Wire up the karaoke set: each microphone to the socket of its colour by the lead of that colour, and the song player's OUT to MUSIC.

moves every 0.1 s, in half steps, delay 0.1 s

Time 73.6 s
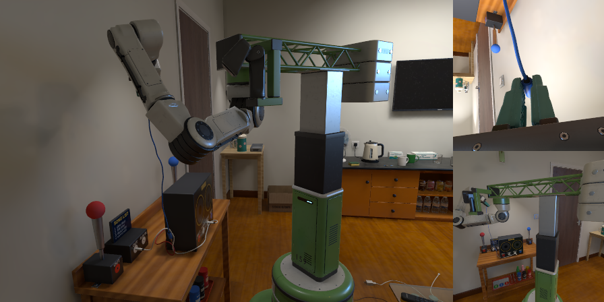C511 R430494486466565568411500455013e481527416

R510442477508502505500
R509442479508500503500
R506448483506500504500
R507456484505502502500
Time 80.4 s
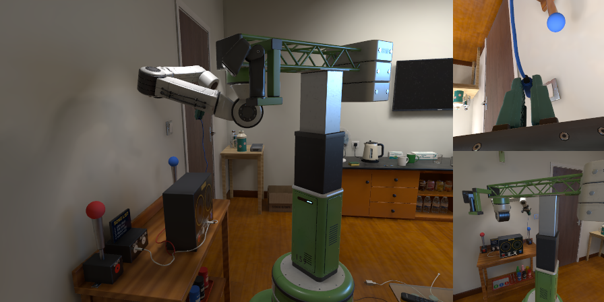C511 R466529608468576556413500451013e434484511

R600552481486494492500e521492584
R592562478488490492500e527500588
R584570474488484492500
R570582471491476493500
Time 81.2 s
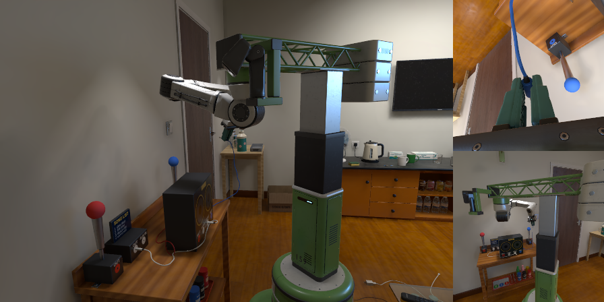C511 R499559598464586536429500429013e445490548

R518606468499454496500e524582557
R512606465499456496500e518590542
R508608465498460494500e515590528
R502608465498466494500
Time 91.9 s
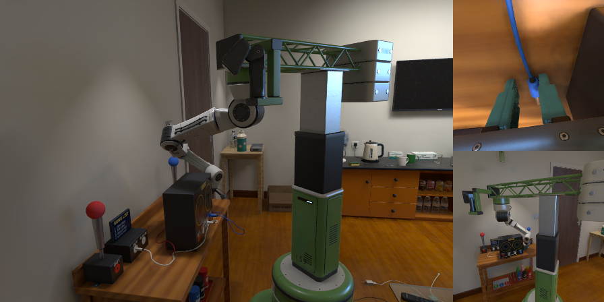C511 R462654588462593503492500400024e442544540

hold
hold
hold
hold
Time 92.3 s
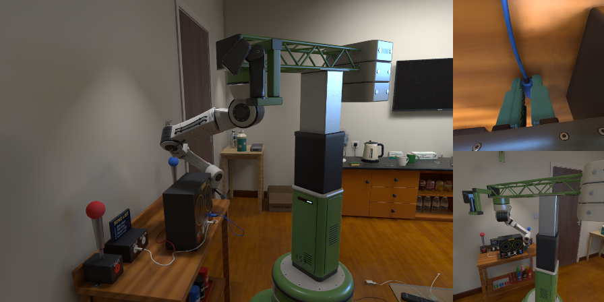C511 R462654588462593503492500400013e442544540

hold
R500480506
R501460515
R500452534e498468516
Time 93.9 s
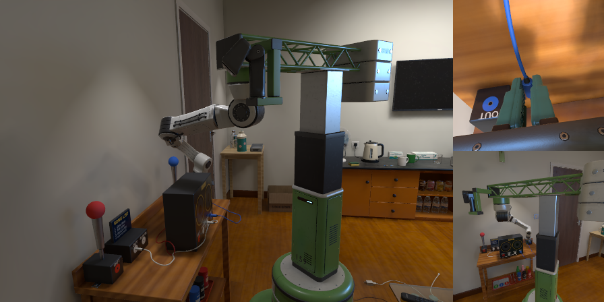C511 R446640606462592507482500402013e441534543

hold
hold
R505506524
R508514548
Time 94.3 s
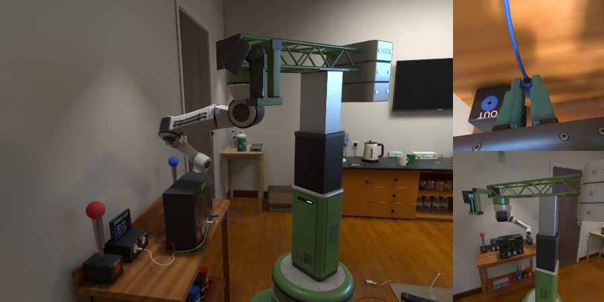C511 R446640606462592507482500402013e441534543

R509518563500502500500
R510516565
R510514560e539522545
R507512553500500500500e537516541
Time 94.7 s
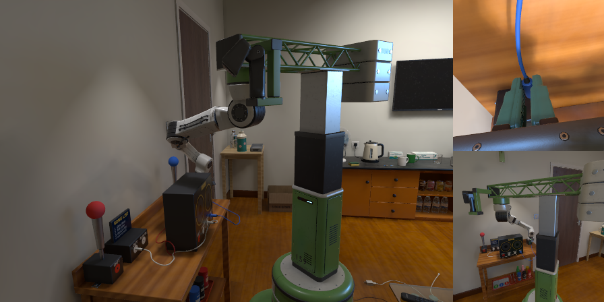C511 R448644619463593507481500402013e447539551

R503508535
R500504522
R495500510
R491500504
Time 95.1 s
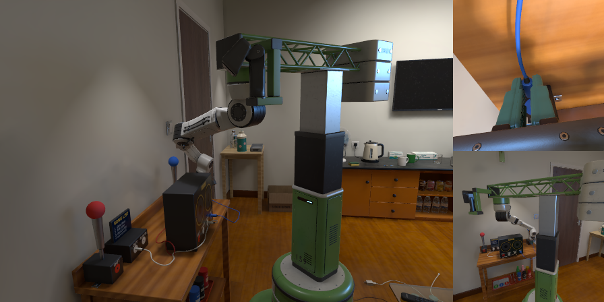C511 R448645625463593507481500402013e453542557

R485500501
R484500502
hold
R492500501
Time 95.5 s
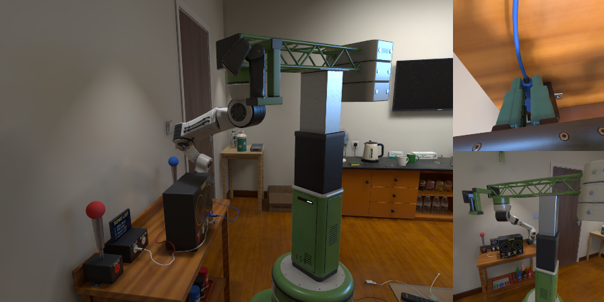C511 R446645626463592507481500402013e453543556

hold
R500500500
hold
R496500501
R488500502
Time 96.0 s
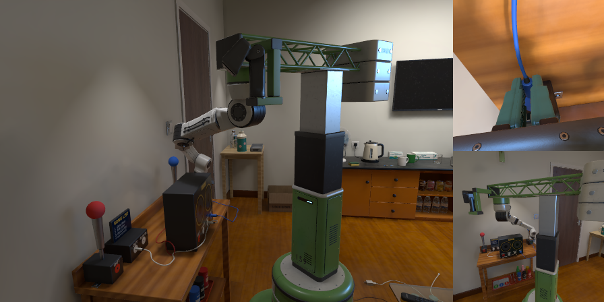C511 R445645626463592507481500402013e453543556

R481500505
R478500504
R472500506
R468498506
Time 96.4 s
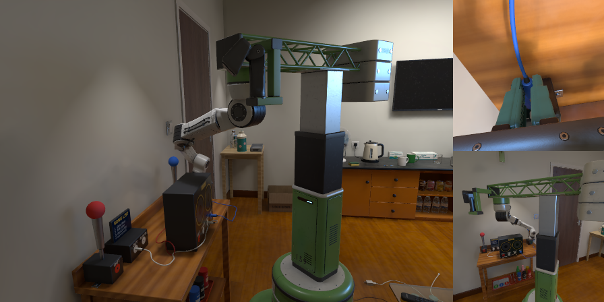C511 R443646626463593506481500402013e453543556

R464498507
R462500508
R471500507
hold
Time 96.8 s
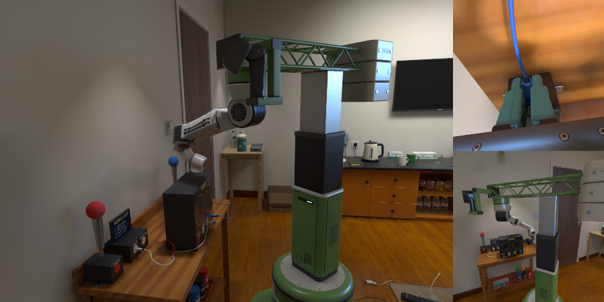C511 R439646627464593506482499402013e453544556

hold
R493500503503500501500
R503500501502500499500
R506500500
R506500500500500500518e501494508
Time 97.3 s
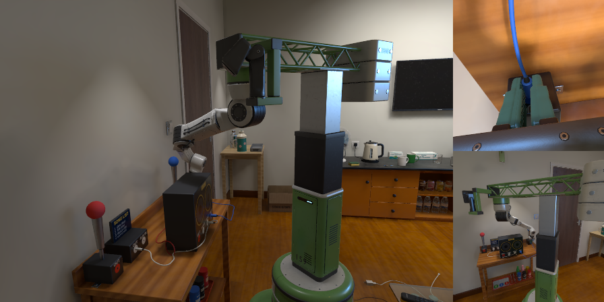C511 R439645627465593506482500402013e452544555

R504500500e502494506
R501500502
hold
hold
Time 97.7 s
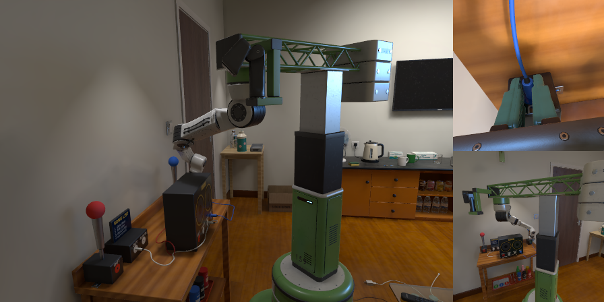C511 R440646627465593506482500402020e452544556

hold
hold
R506474498500502500500
R511446496500506500500
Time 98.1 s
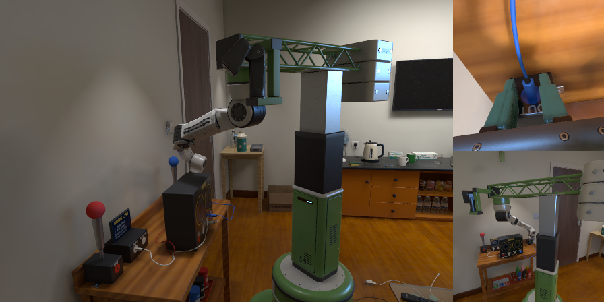C511 R440646627465593506482500402031e453544556

R503422492500516500500e461440476
R493420488500526500500e457436465
R479434484500534500500e458446456
R467458481499540498497e462464450
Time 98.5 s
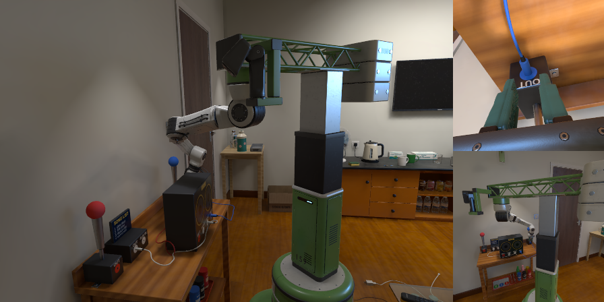C511 R440632626466593510471500404031e445533551

R452486471499550498500e461484438
R443504462500558500500e461496427
R445514451500564500500e462504412
R451514440500566500500e465504409
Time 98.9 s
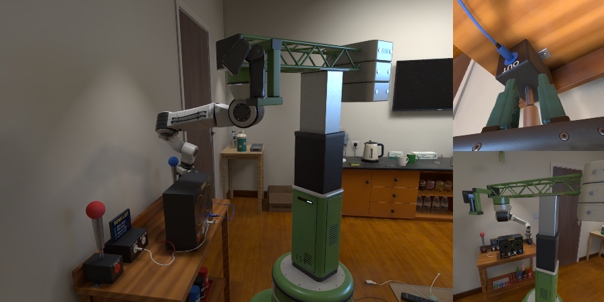C511 R433627621471594519445500417028e437528538

R466514423500566500500
R480512409500566500500
R495512397502564499500e479508379
R503512392503562501500e488510380
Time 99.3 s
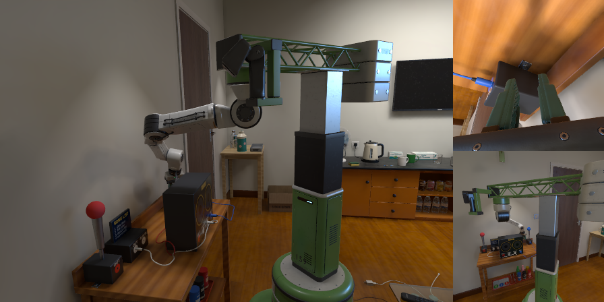C511 R424630607482594530413500451028e431530517

R506512388501560502500e498512377
R509512389500558500500e507520379
R511514389502558499500e517526382
R512516391502556499500e525530387
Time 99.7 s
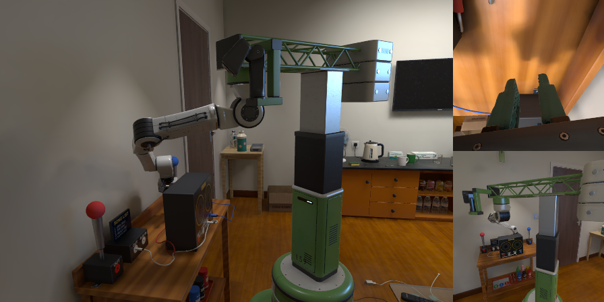C511 R424632584497593536400499493028e430532492

R516518395502552499500e528528401
R519520409500546500500e529528420
R516524436500532500500e523524448
R512524463500520500500
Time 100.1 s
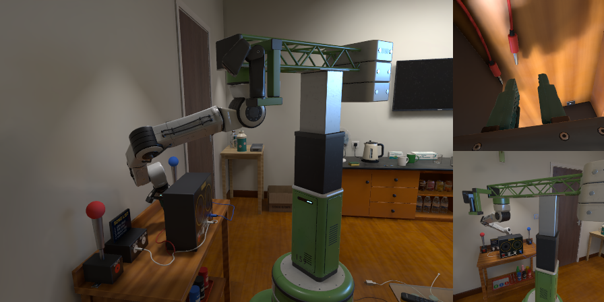C511 R428636560512593535406500534028e435538471

R506518483
hold
hold
hold
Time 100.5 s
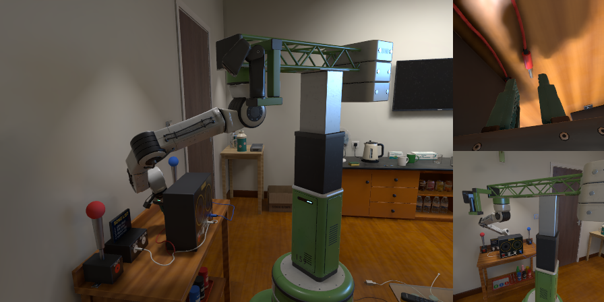C511 R429640555515593534409500542028e437541467

R496524500
R495548498
R497556499
R500548500e508534514
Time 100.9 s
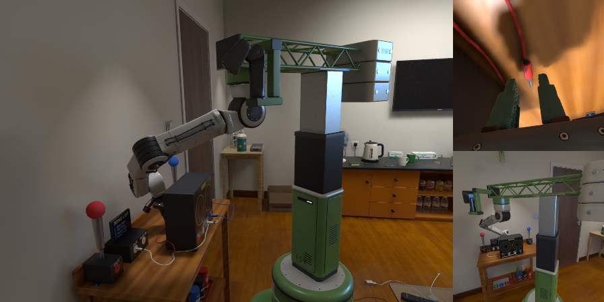C511 R428646555516593534409500542028e438545468

R500536500e505522513
R500524500500500500500
R500512500
R500506500
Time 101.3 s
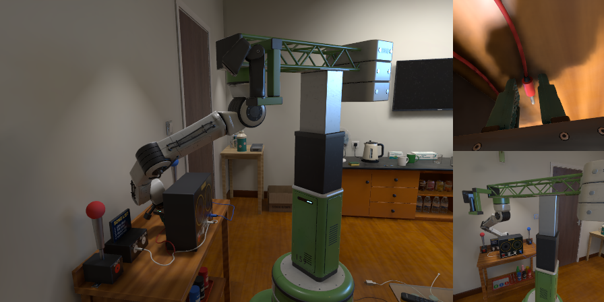C511 R429653555516593534409500542028e440551471

hold
R500500500
R500500500500500500473
hold
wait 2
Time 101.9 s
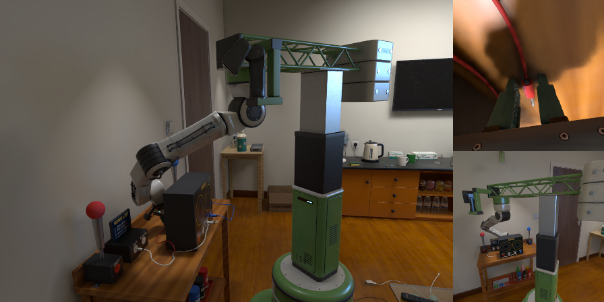C511 R428654555516593534409500542021e440551471

hold
hold
hold
hold
R499482498
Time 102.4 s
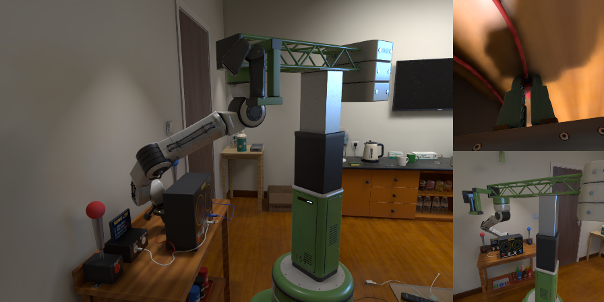C511 R428654555516593534409500542013e440551471

R493462494500496500500
R477444479500488500500
R462440461500480500500e500452455
R455440438502470499500e510448436
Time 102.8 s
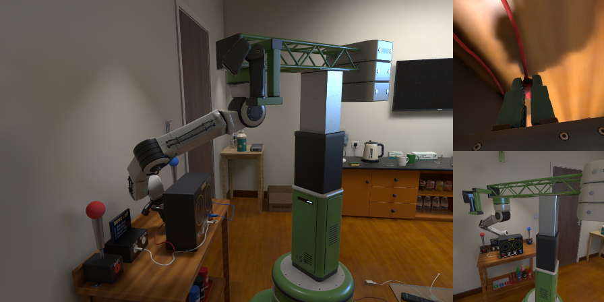C511 R425645552513593535407500537013e439547467

R460444423502462499500
R468450412502456499500
R475456407500452500500e536448420
R477462402500450500500e540448425
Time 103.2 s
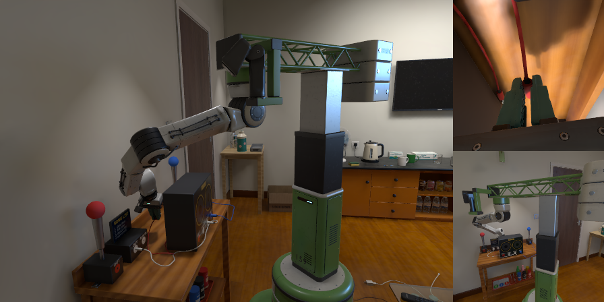C511 R418635538505592538401500513013e443536452

R477470400502448499500e546456429
R482480398502444499500e559476426
R494490395500442500500e568488427
R511498395500442500500e579500427
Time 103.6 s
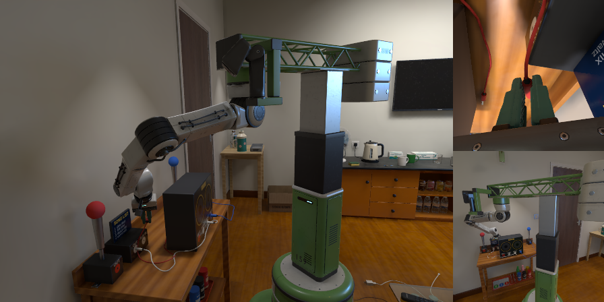C511 R413629514488592537405500470013e453527436

R522506395500440500500e583502432
R534512399502440499500e580498441
R539516401500440500500e583506449
R537524407500438500500e594530453
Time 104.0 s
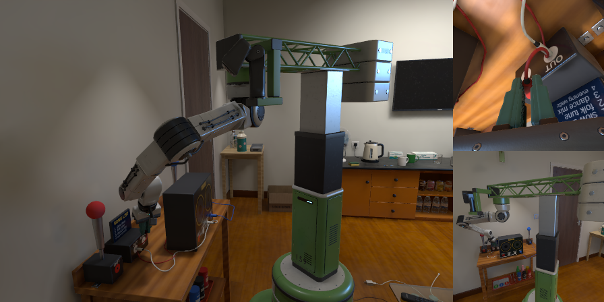C511 R418630495475592531422500437013e470527422

R528532412500438500500e595550463
R510540421500440500500e579558478
R496544433500444500500
R486540452500454500500
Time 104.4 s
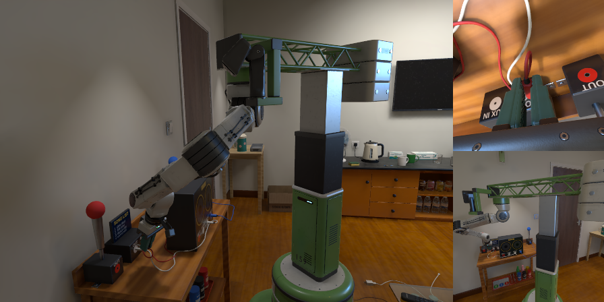C511 R423637475463592516461501408013e489535414

R485530465498466501500
R491518482498480501500
hold
hold
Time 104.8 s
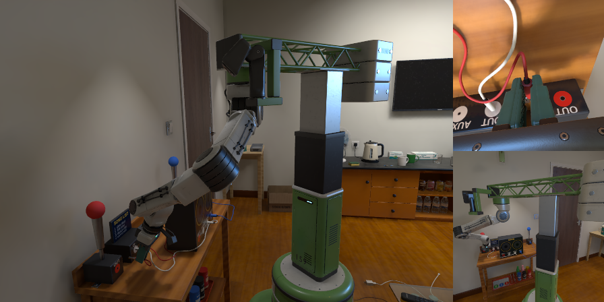C511 R420643468460592508482500402013e495545415

hold
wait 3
R499498503
hold
hold
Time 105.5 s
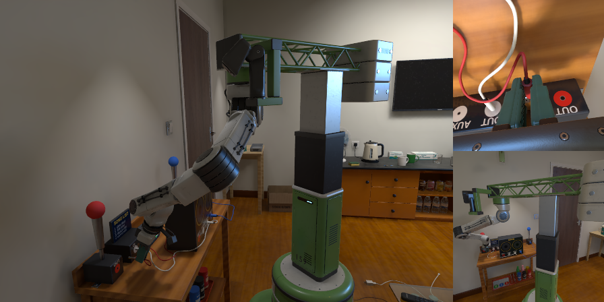C511 R420643469460592508481500402013e495546415

hold
R494504479
R486510458
R483512449
R482510453
